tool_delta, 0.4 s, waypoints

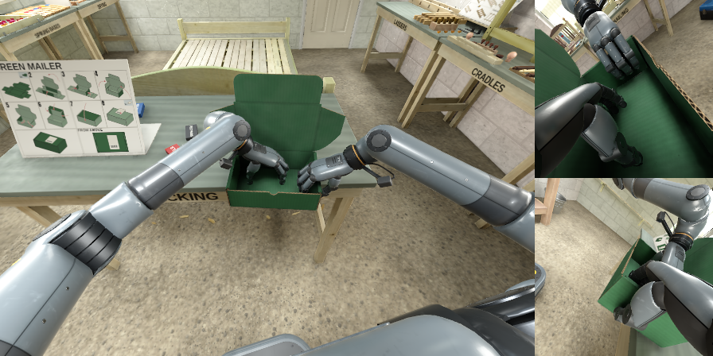R 134 495 385, -15 99 0, -99 -15 2, 23, tips 18 32 123, 26 72 124, 6 71 124, -15 78 121. L -4 507 450, 1 100 2, -99 1 -12, 79, tips 16 2 123, 28 -94 125, 6 -93 124, -17 -95 121. Base. Head -15 48. Camera 1305, 0 74 67, 100 0 0

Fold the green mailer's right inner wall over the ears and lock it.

R497497504524500500483t501521492i499488497m500493499r500496500 L503504517500502500499t501498501i500501501m500499501r500500500 B500500500
